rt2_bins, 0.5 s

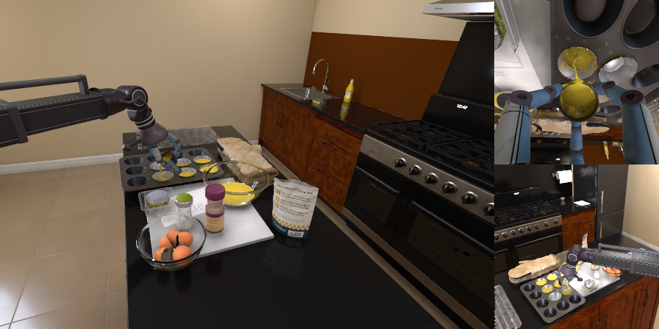R 215 855 1034, 19 33 -93, -51 84 19, 52, tips 0 -32 146, 31 17 146, -31 17 146. Camera 756 184 1463, -30 84 -46, 93 37 7

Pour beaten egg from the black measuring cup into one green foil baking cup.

0 128 128 129 130 126 128 188 128 128 128 128 128 128 128 128 128
